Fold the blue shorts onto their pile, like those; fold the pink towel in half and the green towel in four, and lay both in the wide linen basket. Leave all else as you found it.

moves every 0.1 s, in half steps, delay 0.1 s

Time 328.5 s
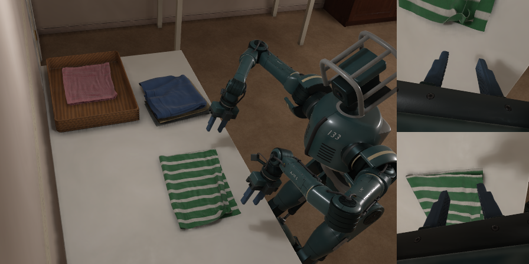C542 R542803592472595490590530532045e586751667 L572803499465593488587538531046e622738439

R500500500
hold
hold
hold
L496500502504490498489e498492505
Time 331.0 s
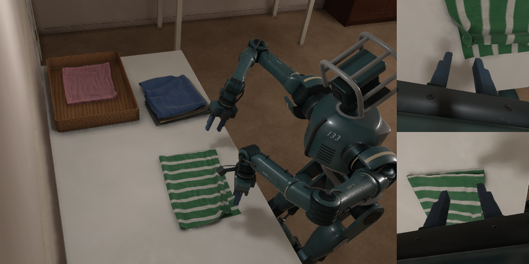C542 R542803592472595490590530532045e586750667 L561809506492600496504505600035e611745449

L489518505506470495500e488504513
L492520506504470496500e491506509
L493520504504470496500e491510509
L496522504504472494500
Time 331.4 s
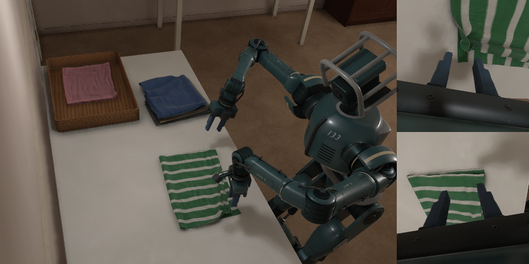C542 R542803592472595490590530532045e586750667 L559813507497600498482502598035e609747451

L496520504504474496500
L499524503503480496500
L500528500501488497500
L500532500500494500500
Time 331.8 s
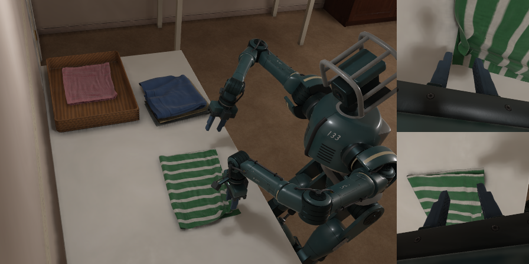C542 R542803592472595490590530532045e586750667 L558818507500600500467501594035e607750452

L500534500
L500536500
L499534498
L500524500
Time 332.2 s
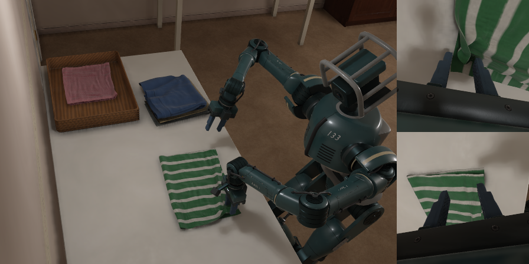C542 R542803592472595490590530532045e586750667 L558824507500600500466500594035e607753452

hold
hold
hold
L501500497500500500492
L502502495500500500486
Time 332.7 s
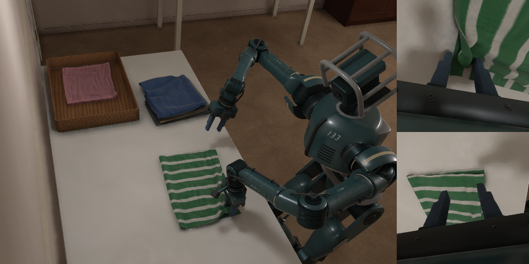C542 R542803592472595490590530532045e586750667 L558826507500600500466500594035e607754452

L503502492
L503500492500500500476
L502500495
L501500497
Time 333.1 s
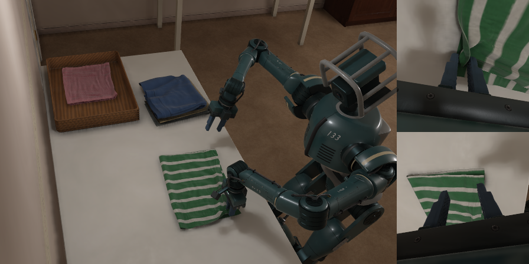C542 R542803592472595490590530532045e586750667 L559827506500600500466500594011e608754451

hold
hold
hold
L504500500504500500500
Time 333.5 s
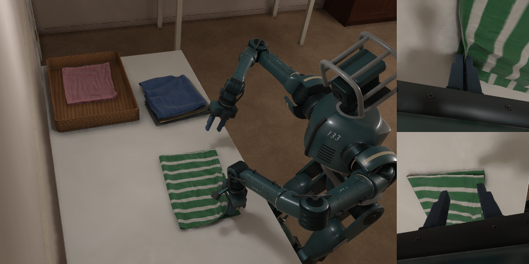C542 R542803592472595490590530532045e586750667 L559826506499600500466500594003e608754451

L507498501511500504500
L509498500516500505500
L509498500516500505500
L509498500519500506500e524502472
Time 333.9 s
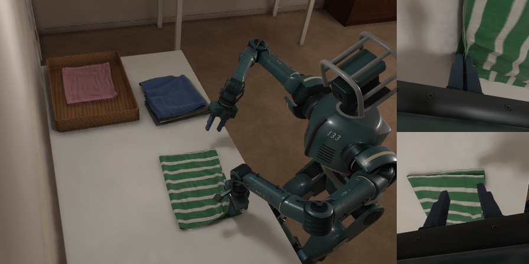C542 R542803592472595490590530532045e586750667 L560826506497600508466492594003e610755447

L510498502519500506500e526504471
L510498502520500508500
L511498504521500507500
L510500502521500507500
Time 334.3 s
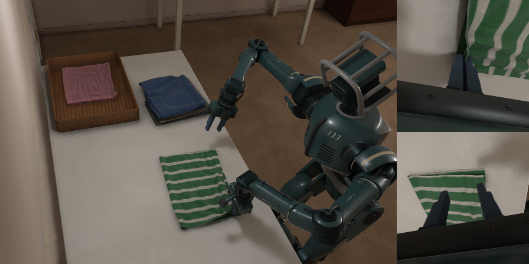C542 R542803592472595490590530532045e586750667 L563826506492597522467477592003e616757441

L510500502522500509500
L510502502522500509500
L511504504521500507500
L509504504519500506500
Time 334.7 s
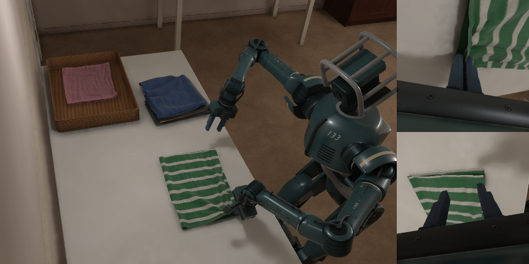C542 R542803592472595490590530532045e586750667 L565826507487592537469461587003e623761435

L508502503519500506500
L507504501516500505500
L505504502513500504500
L504502503
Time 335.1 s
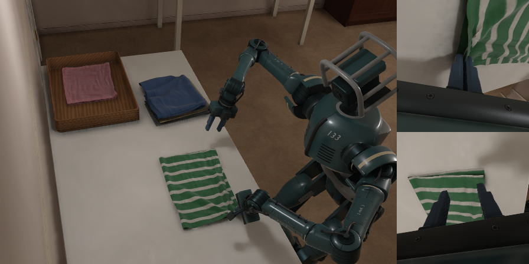C542 R542803592472595490590530532045e586750667 L566826507483586548471449581003e629766431

L502500499503500501500
hold
hold
L502502499500500500511
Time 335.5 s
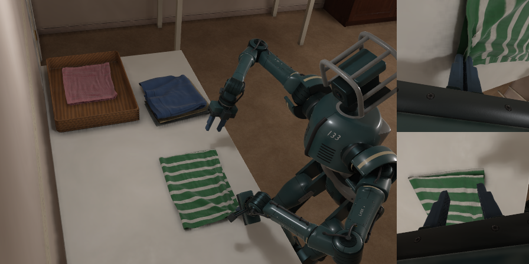C542 R542803592472595490590530532045e586750667 L567826507482585550471447580003e631767430

hold
L503500496
L505500493
L509500487
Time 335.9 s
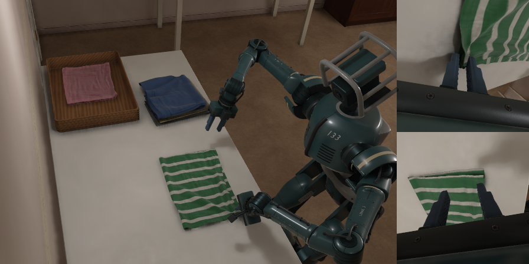C542 R542803592472595490590530532045e586750667 L567827507482585550471447580014e631767430

L512500480
L516500474497500499500
L520498472495500498500
L519492470492500497500
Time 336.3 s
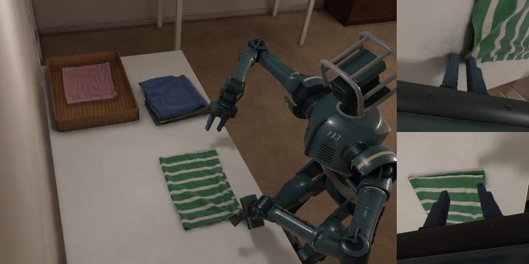C542 R542803592472595490590530532045e586750667 L570827502483585549471448580014e635767428

L516484470488500495511
L509468473481500494500e496464500
L502450481476500492525e478452509
Re500506500 L492436493472500489500e460446518
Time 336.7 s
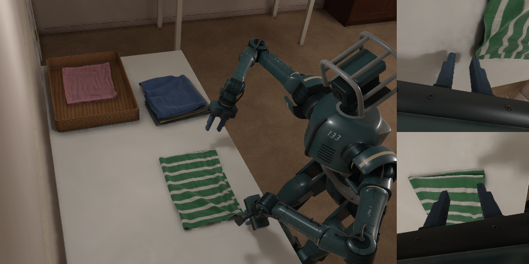C542 R542803592472595490590530532045e586750667 L573822496486591539469458585029e638762426

L483432502470500488517e448442530
L479440511470500488500
L479450517475500490500
L488472513486500494500
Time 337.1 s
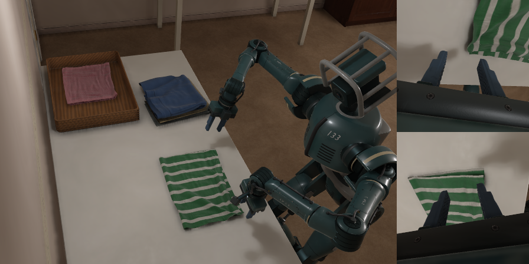C542 R542803592472595490590530532045e586751667 L569809497493598519467480592050e628751432

hold
L500500500
hold
hold
B501497502
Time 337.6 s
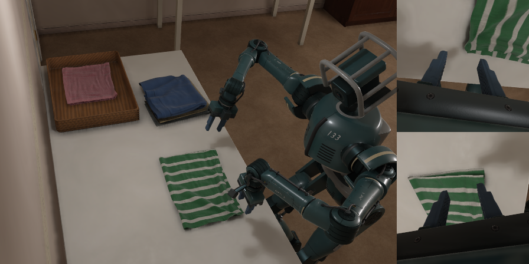C542 R542803592472595490590530532045e586751667 L568806498495599515467484593050e623748436

B502493504
B504488508
B506483511
B508478514
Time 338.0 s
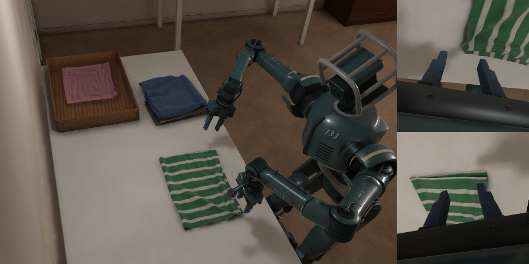C542 R538803593472595490589530534045e581751669 L567806500494599515465484592050e623748439

B510473516
B511470519
B512467521
B513465522
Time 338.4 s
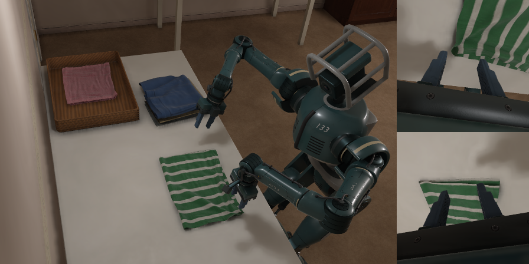C542 R529803596472595488588530538045e571751673 L562806504494599515460484590050e621748445

B513464522
B513463523
B514463524
B514463524
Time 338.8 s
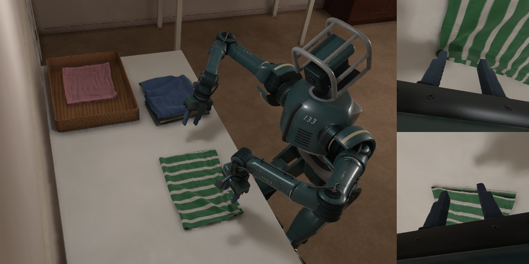C542 R515803600473595486584530545045e548751680 L554806511493599514454484587050e617748457

B513465522
B512467521
B511470519
B510473517
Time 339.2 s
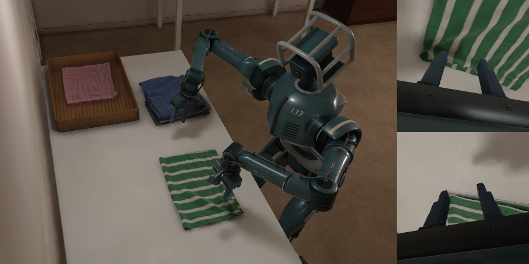C542 R503803602474595485582530549045e534751683 L548806515492599514449484584050e614748464

B508477514
B506482512
B505487509
B503491505
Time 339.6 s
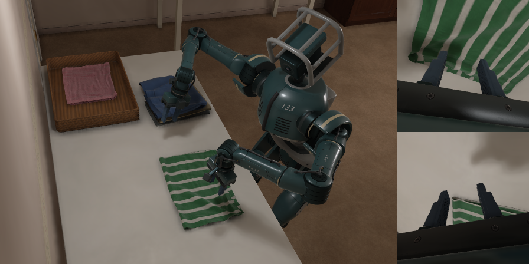C542 R495803603475595484580530553045e520751686 L543806518491599513445484582050e611748471

hold
hold
hold
hold
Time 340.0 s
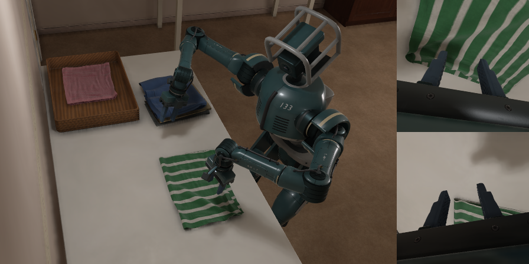C542 R494803603475595483579530553045e519751686 L543806518491599513445484582050e611748471

hold
R500500482502492499511 L501502506500502500506
R500500464506484499500 L504504513497504499500
R501502453508480498500 L506506517497504499500
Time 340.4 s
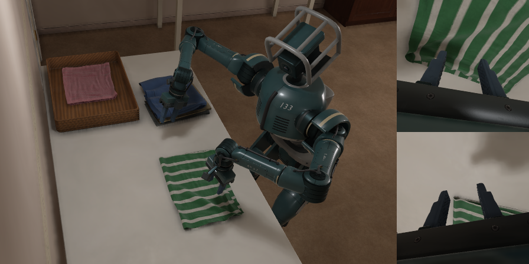C542 R494803599476596484576529558054e516749683 L543807520492599513446485583056e610748472

R502502450506478499500 L504506518497504499500
R503502445506476499500 L506508521497506499500
R504502442508474498500 L507508523496508497500
R503502440510472497500 L507508523496506497500
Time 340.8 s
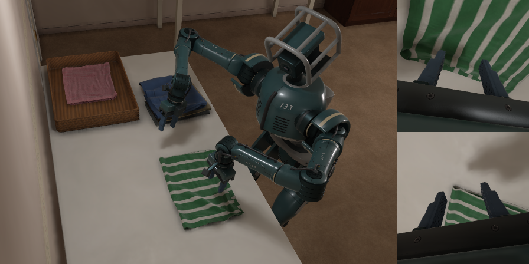C542 R495804588480597486565524572056e510745671 L544808524493599511450487585056e608748473

R504504437510470497500 L507508523497506499500
R505504435509470496500e478480426 L508508525497508499500
R506504432510468497500 L509508527496508497500
R506506432510468497500 L507510528496508497500
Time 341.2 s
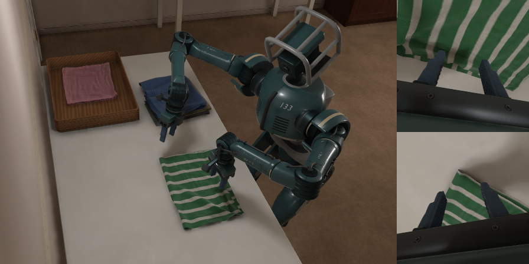C542 R495804576485598489551517584056e506743659 L546810529495599509453490588056e605748474

R508508431510466497500 L507510528496508497500
R508508431510466497500 L509510527496508497500
R509508433508466498500 L509508527496508500500
R511510436507466496500 L507508528496506500500
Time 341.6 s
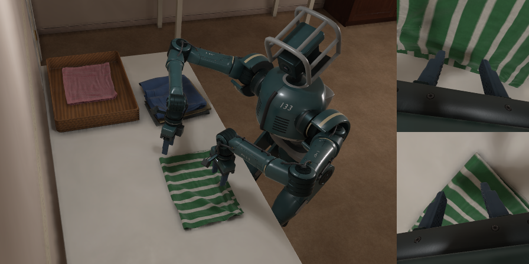C542 R497806560490599493525509596056e503742638 L548812535497600506459493591056e600747477

R512512438506464495500 L507508528496506497500
R512516440504466496500 L508508525496508497500
R513520442504466496500 L508508525497508499500
R515520445505468497500 L508508525497506499500
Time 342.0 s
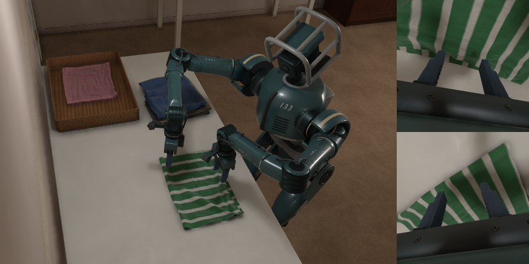C542 R500810547495600496500504600056e503744623 L549814541498600503464497593056e596747480

R515520450505470497500 L507508523497506499500
R514520453503472496500 L506508521497506499500e483494515
R514520457503474496500 L505506520497506499500
R512518462504476498500 L504504518496504497500
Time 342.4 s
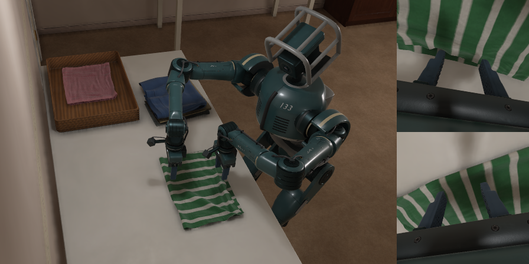C542 R503814536499600498479501598056e506748612 L551815545499600501468499595056e592747483

R511516468504480498500 L505504515499504498500
R506510481502488499500
L502502504500502500500
hold
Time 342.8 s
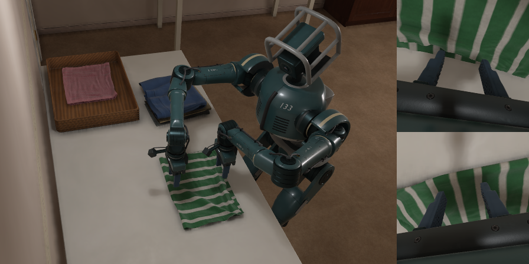C542 R505816532500600500469500595056e507750606 L552816547500600500470500595056e591747484

R500500500
R500502500 L499502498
R502512499 L502512499
R502524499 L503522501
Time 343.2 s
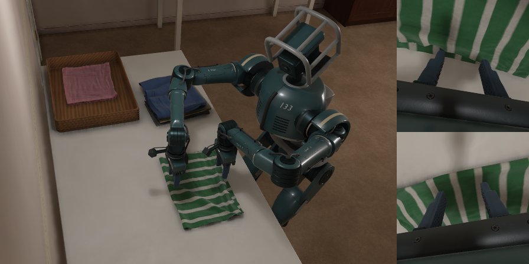C542 R505816532500600500470500595056e507750606 L551816547500600500470500595056e591747485

R502532499 L505530502
R502534499e501512493 L505532502
R502534499e501510497 L505532502
R502534499 L505530502
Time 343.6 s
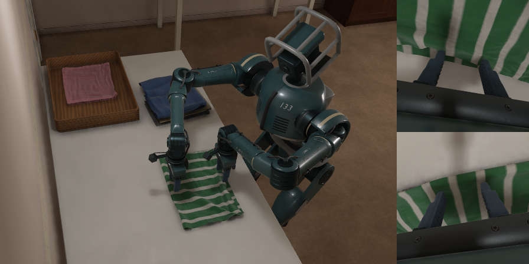C542 R505824532500600500470500595056e508753605 L553823547500600500470500595056e590751485

R502530499 L505528502
R501522497 L504522500
R501516497 L503516501
R500514500 L503512501
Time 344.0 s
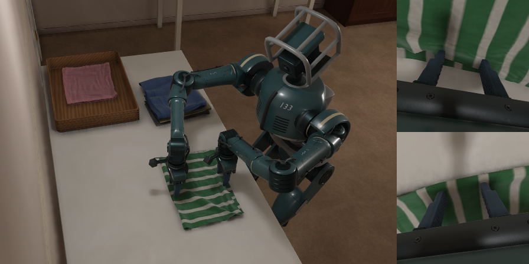C542 R506829532500600500470500595056e508756605 L554828548500600500470500595056e590753485

R500510500 L502510499
R500506500 L500506500
hold
hold
hold
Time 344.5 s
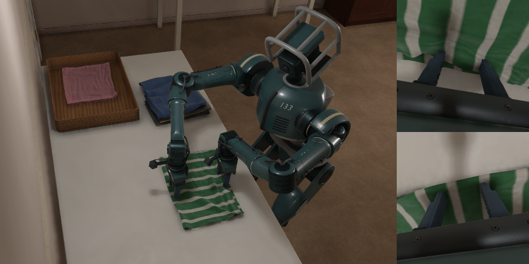C542 R506831532500600500470500595056e508757604 L554829548500600500470500595056e589754485

hold
hold
R500504500500500500493 L500504500500500500493
R500506500500500500490 L500506500500500500490
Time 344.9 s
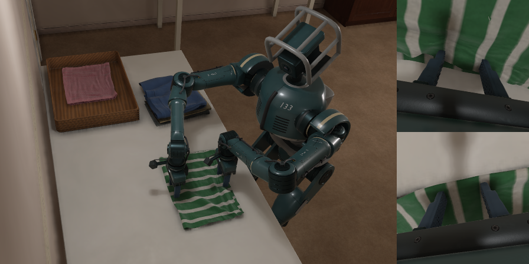C542 R506831532499600500470500595055e508757604 L554829548500600500470500595056e589754485

L502506499500500500490
R500506500500500500497
hold
R500506500499500498494 L500506500499500498495
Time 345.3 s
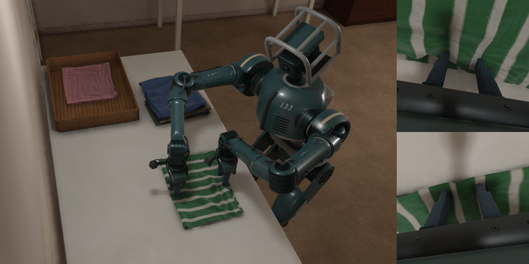C542 R506831532499600500470500595043e508757604 L554829548499600500470500595042e589754485

hold
hold
hold
R500506500500500500494 L501506497500500500494
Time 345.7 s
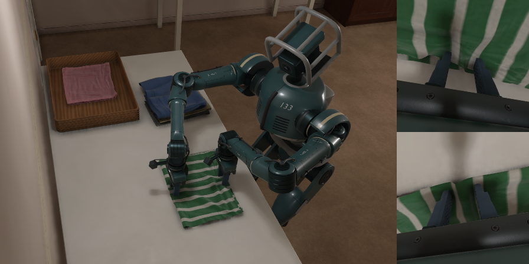C542 R506831532500600500470500595037e508757604 L554829548500600500470500595037e589754485

hold
hold
hold
R500506500500500500494 L500506500500500500494
hold
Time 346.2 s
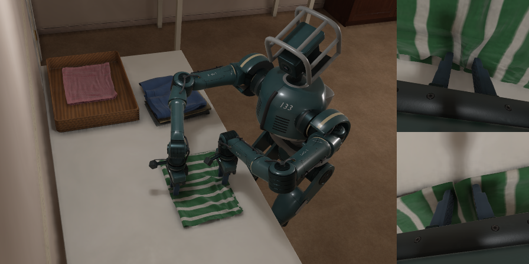C542 R506831532500600500470500595031e508757604 L554829548500600500470500595032e589754485

hold
hold
R500506500502500499494 L501506497499500498494
hold
R500506500500500500500
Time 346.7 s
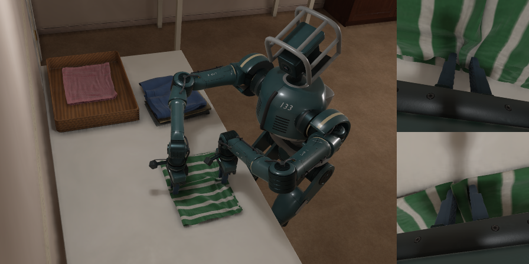C542 R506831532500600500470500595020e508757604 L554829548500600500470500595021e589754485

L500506500500500500500
hold
hold
R498506501500500500490 L501506497500500500490
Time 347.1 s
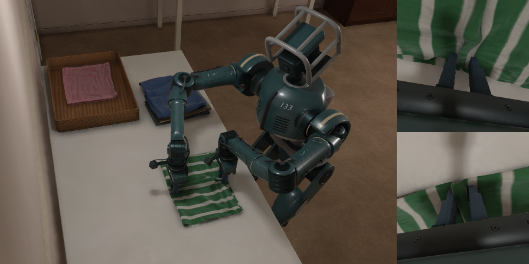C542 R506831531500600500470500595020e508757604 L554829548500600500470500595020e589754485

R498506501500500500490 L501506497500500500490
R500506500500500500492 L501506497500500500491
R500508500500500500494 L499506498499500498495
R499508503502500499495 L499506498499500498495
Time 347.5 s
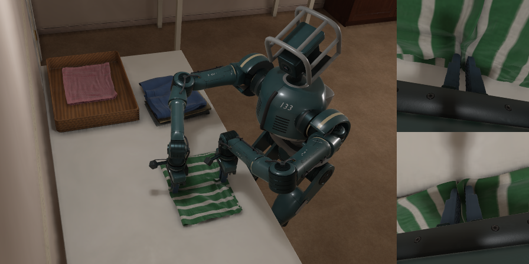C542 R506831531499600500470500595004e508757604 L554829548500600500470500595006e589754485

hold
hold
R498506501500500500500 L502506499
L502506499500498500490
hold
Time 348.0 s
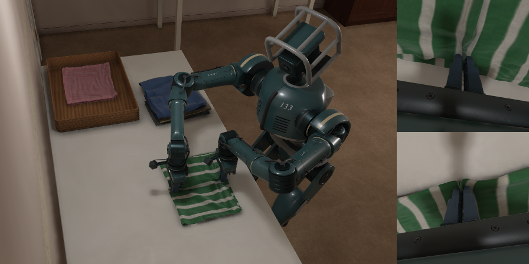C542 R506831531500600500470500595004e508757604 L554829548500600500470500595006e589754485

hold
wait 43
R499490503 L501492497
R499474503 L501474497
R500458500 L501462497
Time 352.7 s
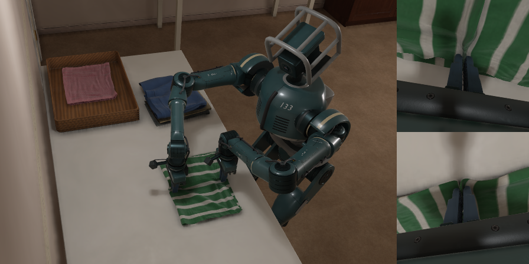C542 R506829532500600500470500595004e508756605 L554828548499600500469500595004e590753484

R500454500 L500456500e504470500
R500452500 L500454500e506468499
R498450501 L500450500e508470498
R501448502 L500448500e508472498
